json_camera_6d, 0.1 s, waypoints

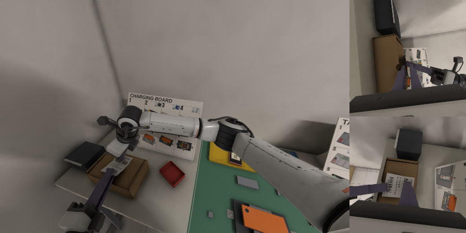R -236 178 506, -41 67 62, 31 -54 78, 0. L -244 218 442, 4 -53 85, 0 -85 -53, 14. Base. Head -18 35. Camera 1382, 0 -82 -57
{"right": {"position": [-0.236, 0.178, 0.506], "rotation": [-0.859, -0.512, -0.014, 0.309, -0.541, 0.782], "gripper": 0.000}, "left": {"position": [-0.244, 0.218, 0.442], "rotation": [-0.999, -0.018, 0.032, -0.001, -0.846, -0.533], "gripper": 0.014}, "base": [0.000, 0.000, 0.000], "head": [-0.312, 0.610]}

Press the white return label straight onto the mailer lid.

{"right": {"position": [-0.235, 0.180, 0.509], "rotation": [-0.863, -0.505, -0.016, 0.305, -0.546, 0.780], "gripper": 0.000}, "left": {"position": [-0.245, 0.224, 0.428], "rotation": [-0.999, -0.027, 0.033, 0.006, -0.852, -0.524], "gripper": 0.014}, "base": [0.000, 0.000, 0.000], "head": [-0.294, 0.610]}
